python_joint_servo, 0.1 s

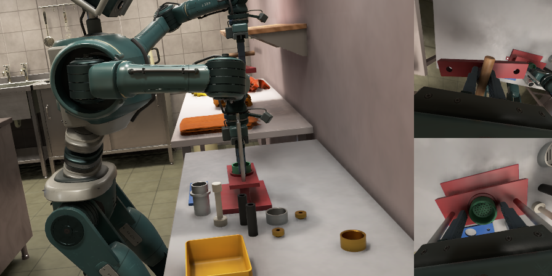R joints 87 16 -104 102 -97 77 -92, 384 -4 102, 0 -1 -100, 0 -100 1, 71. L joints 134 54 -117 99 -64 97 -140, 433 295 369, -1 0 -100, -1 -100 0, 22. Torso joints 390. Base. Camera 320 -1334 496, -2 97 -22, 99 -1 -11
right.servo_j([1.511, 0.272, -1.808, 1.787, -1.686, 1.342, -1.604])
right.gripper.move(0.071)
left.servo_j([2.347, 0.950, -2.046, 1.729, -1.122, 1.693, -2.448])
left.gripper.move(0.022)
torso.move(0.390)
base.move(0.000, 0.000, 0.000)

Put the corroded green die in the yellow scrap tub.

right.servo_j([1.511, 0.273, -1.808, 1.789, -1.687, 1.342, -1.602])
right.gripper.move(0.031)
left.servo_j([2.349, 0.950, -2.044, 1.728, -1.121, 1.696, -2.447])
left.gripper.move(0.000)
